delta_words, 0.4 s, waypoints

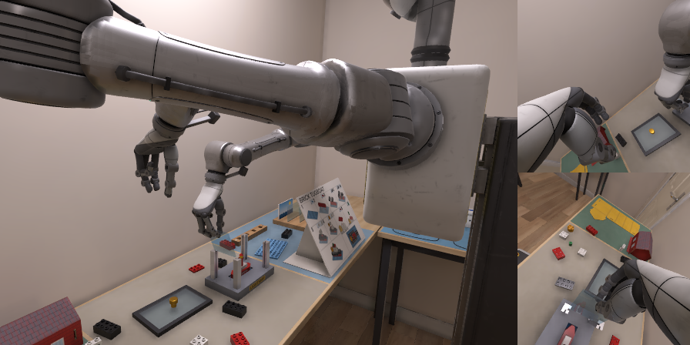R -115 374 891, 25 94 24, -60 34 -72, 0, tips 18 46 133, 25 60 134, 6 62 134, -11 41 63. L -219 189 695, 1 100 0, 78 0 -63, 47, tips 13 -19 134, 26 -82 136, 7 -83 136, -11 -43 71. Base. Camera 1387, 0 21 98, 100 -2 0

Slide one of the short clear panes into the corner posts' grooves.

R right 2 down 4 away 4 tipnear 1 tipleft 1t503512495i499493497m500496499r500500500 L right 0t500500500m500499500r500500500 B500500500
